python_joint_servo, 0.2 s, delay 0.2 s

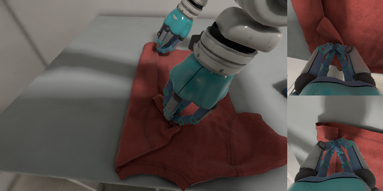R joints 73 28 -84 60 -77 47 -2, 575 -58 28, 12 45 -88, -76 -54 -38, 0, tips 0 -6 124, 9 0 124, 0 4 122, -5 0 124. L joints 83 -1 -89 84 -101 91 51, 302 -59 39, 3 24 -97, 62 -77 -17, 1, tips 0 8 124, 8 0 125, 0 -6 125, -9 0 124. Torso joints 463. Base. Head 0 48. Camera 156 0 254, 67 0 -74, 0 -100 0
right.servo_j([1.281, 0.486, -1.464, 1.039, -1.339, 0.826, -0.030])
right.gripper.move(0.000)
right.move_thumb(0.000, -0.006, 0.124)
right.move_index(0.009, 0.000, 0.124)
right.move_middle(0.000, 0.004, 0.122)
right.move_ring(-0.005, 0.000, 0.124)
left.servo_j([1.443, -0.021, -1.545, 1.464, -1.760, 1.581, 0.883])
left.gripper.move(0.001)
left.move_thumb(0.000, 0.008, 0.124)
left.move_index(0.008, 0.000, 0.125)
left.move_middle(0.000, -0.006, 0.125)
left.move_ring(-0.009, 0.000, 0.124)
torso.move(0.463)
base.move(0.000, 0.000, 0.000)
head.move(0.000, 0.836)

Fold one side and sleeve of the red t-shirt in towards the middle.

right.servo_j([1.281, 0.485, -1.464, 1.039, -1.339, 0.826, -0.030])
right.move_thumb(0.000, 0.023, 0.100)
right.move_index(-0.029, 0.000, 0.088)
right.move_middle(0.000, -0.030, 0.088)
right.move_ring(0.032, 0.000, 0.086)
left.servo_j([1.425, -0.037, -1.526, 1.441, -1.791, 1.511, 0.872])
left.gripper.move(0.000)
left.move_thumb(0.000, -0.022, 0.100)
left.move_index(-0.032, 0.000, 0.085)
left.move_middle(0.000, 0.033, 0.085)
left.move_ring(0.030, 0.000, 0.087)
head.move(0.000, 0.835)
